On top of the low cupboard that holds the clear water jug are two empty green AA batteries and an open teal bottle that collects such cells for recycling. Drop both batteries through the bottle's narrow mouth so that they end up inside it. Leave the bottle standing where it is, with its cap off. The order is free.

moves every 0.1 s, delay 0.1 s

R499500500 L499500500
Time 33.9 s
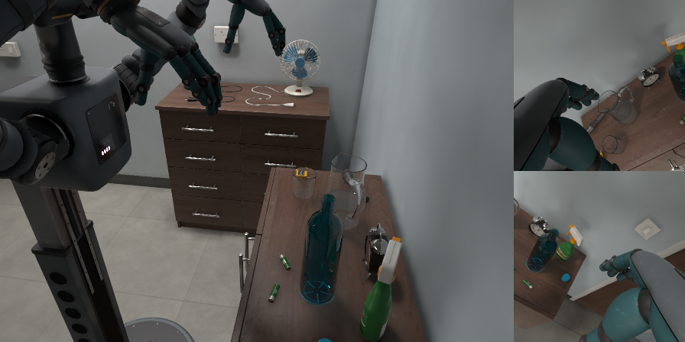C531 R468541379500600500599500485096t515488623i521606624m504606625r487607622l472604602e411524333 L496540456499600500401500515096t515512623i521394624m504394625r487393622l472396602e452529512

Rm500498500
Ri498500500m500481499r500489501l500498501
Ri496500500m500456485r500458494l502476507
Ri495500500m502446462r502437467l506446496
Rm502461457r503452448l507440467
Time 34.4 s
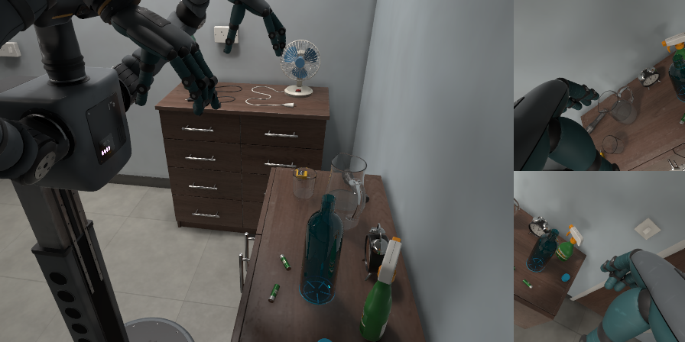C531 R468541379500600500599500485079t515488623i517606624m504559607r488560612l475574609e411524333 L496540456499600500401499515096t515512623i521394624m504394625r487393622l472396602e452529512

Ri498500500m502484471l505464455
Rl501491467
Rm500499494l500501486
Ri500499500m500500495r500500495l500501495
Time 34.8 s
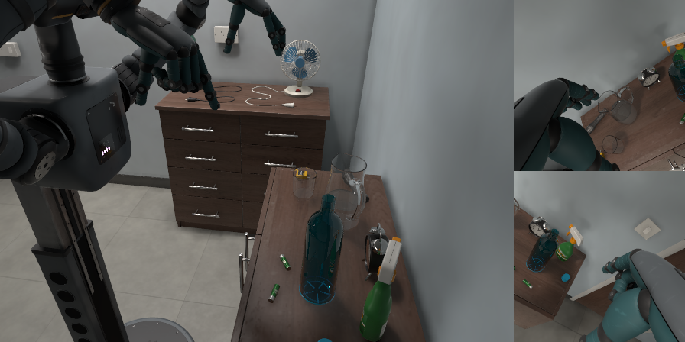C531 R468541379500600500599500485071t515488623i515605624m506543578r490540571l479538564e411524333 L496540456499600500401499515096t515512623i521394624m504394625r487393622l472396602e452529512

R501505501t500506502i500494502l500501497
R507515503501501500500t500511501i500489501
R513526504502502501500t500511501i500485498
R519536505503502502500t500510499i500489495
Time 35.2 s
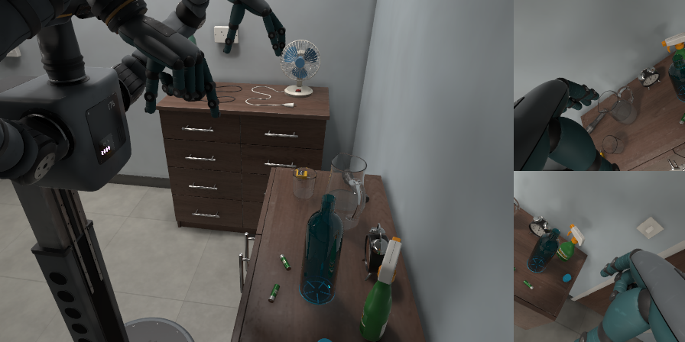C531 R471546380500600501599500484058t515496625i515595626m506543574r490540566l478539560e412525332 L496540456499600500401500515096t515512623i521394624m504394625r487393622l472396602e452529512

R522542506503502501500t500509495i500490488
R522545507503503501500t500511489i501489485e515511498
R521546507504503501500t500511484i501489489e515511499
R521547507504502500500t501510487i501490495e517513499 L497499501
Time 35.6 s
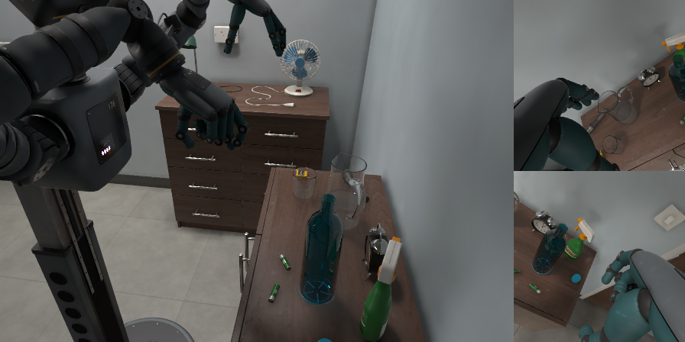C531 R482568383497600507598505480032t516513614i516576609m506543574r490540566l478539560e419531331 L496540456499600500401499515096t515512623i521394624m504394625r487393622l472396602e452529512

R520548507504502500500t501511493i501492499e519514500
R519548507503503500500t501510497e520514502
R517549506503503500500t500501499i501496499e520516502
R516550507504502499500t500504499i501492497m500500498r500501498l501500498e520518502
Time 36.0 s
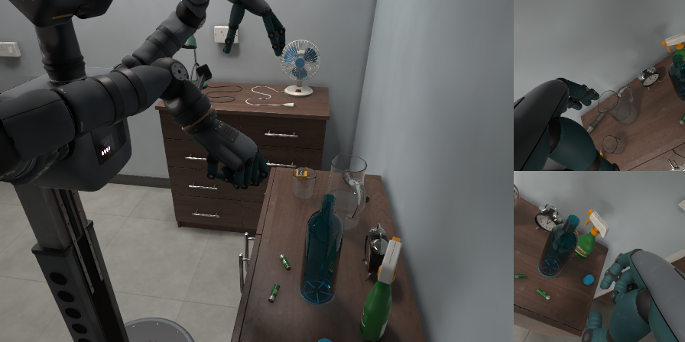C531 R491590386496599512597507476017t517523606i517568608m506543574r490540566l478539560e428538332 L496540456499600500401499515096t515512623i521394624m504394625r487393622l472396602e452529512

R514550507504503499500t500500501i499500500m500500501r500501500l501500500e520519503
R512550506504503498500t500503500i499502501m500500501r500500501e519521504
R510551506504503497500l500500501
R508551506504503497500
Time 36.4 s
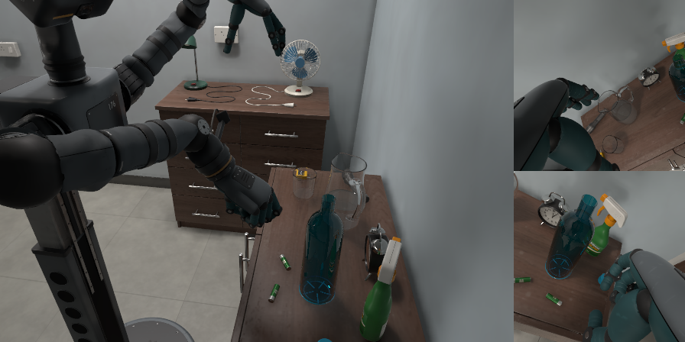C531 R497612389498598518596507473015t517525606i517568608m506543574r490540566l479539560e436547333 L496540456499600500401499515096t515512623i521394624m504394625r487393622l472396602e452529512

R507551506505503497500
R506552506505503497500e515531505
R505553506504504496500e514532506
R504553506504504496500e512538507
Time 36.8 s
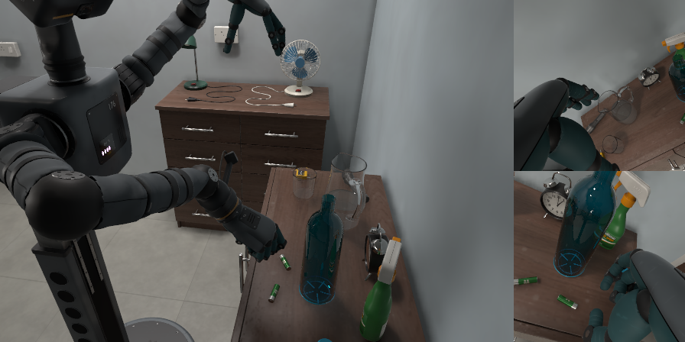C531 R500636393503597525595505469015t517526606i517568608m506543574r490540566l479539560e443561335 L496539456499600500401500515096t515512623i521394624m504394625r487393622l472396602e452528512

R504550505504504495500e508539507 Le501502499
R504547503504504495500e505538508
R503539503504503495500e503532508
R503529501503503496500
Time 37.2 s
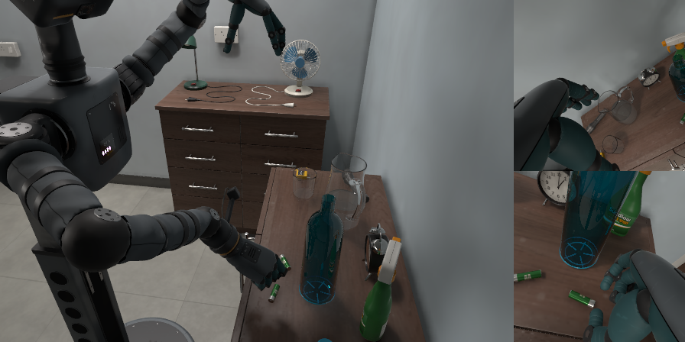C531 R502655395509595530594502465015t517526606i517568608m506543574r490540566l479539560e445574338 L496539456499600500401500515096t515512623i521394624m504394625r487393622l472396602e452528512

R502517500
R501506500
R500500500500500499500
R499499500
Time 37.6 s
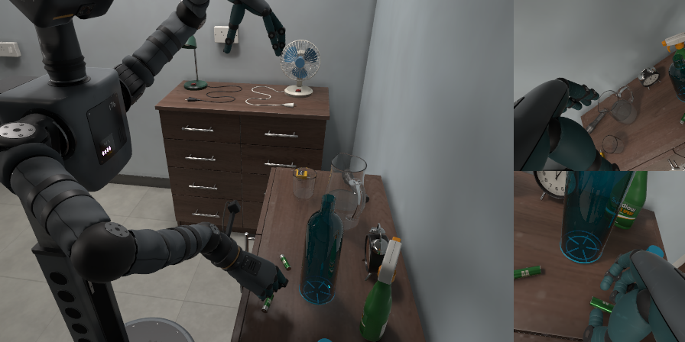C531 R503661395512594532593500463015t517526606i517568608m506543574r490540566l479539560e445581339 L496540456499600500401499515096t515512623i521394624m504394625r487393622l472396602e452529512

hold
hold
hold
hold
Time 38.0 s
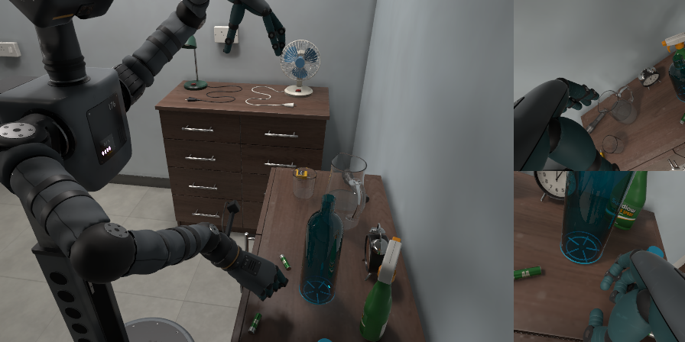C531 R503661395513594532593500464015t517526606i517568608m506543574r490540566l479539560e445581339 L496540456499600500401499515096t515512623i521394624m504394625r487393622l472396602e452529512

hold
R499499499
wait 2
R498499499
R495495494498501500500
R492491488495503500500
R490487481492504500500
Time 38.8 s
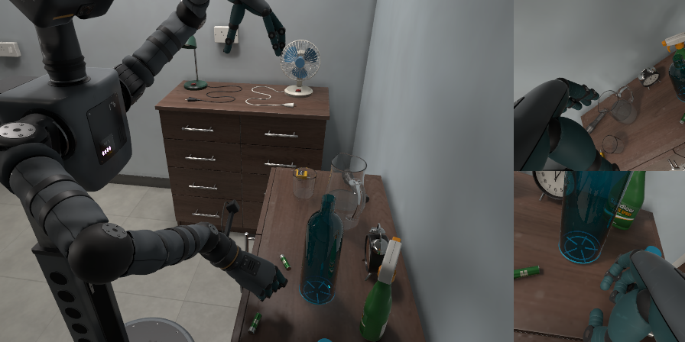C531 R503660394513594531593500463015t517526606i517568608m506543574r490540566l479539560e444580338 L496540456499600500401499515096t515512623i521394624m504394625r487393622l472396602e452529512

R488484476489503502500
R489483470488502504500e496477492
R490485468488501506500e495476492
R492495472489499507500e496486495
